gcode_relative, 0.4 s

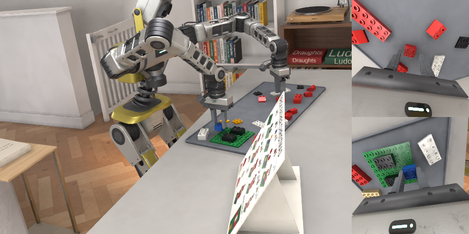R 374 -35 52, 0 0 -100, -100 -4 0, 30. L 433 364 52, 0 0 -100, -75 66 0, 46. Base. Camera 1234 -1235 717, -62 69 -38, 77 62 -13

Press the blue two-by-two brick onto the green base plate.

T1 G91 G1 X2.4 Y-1.1 Z-9.2 A0.0 B0.2 C-0.4 S0.0
